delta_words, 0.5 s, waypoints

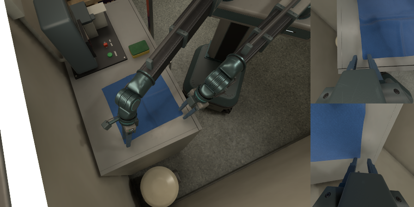R -141 790 131, -15 90 -41, 47 -30 -83, 31. L 104 790 253, -39 90 -18, -44 -1 90, 32. Camera 826, -2 94 35, 100 2 0

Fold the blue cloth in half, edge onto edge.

R right 2 down 19 near 3 tipaway 18 cw 1 tipleft 2 L left 4 down 19 near 1 tipaway 9 cw 1 tipright 11
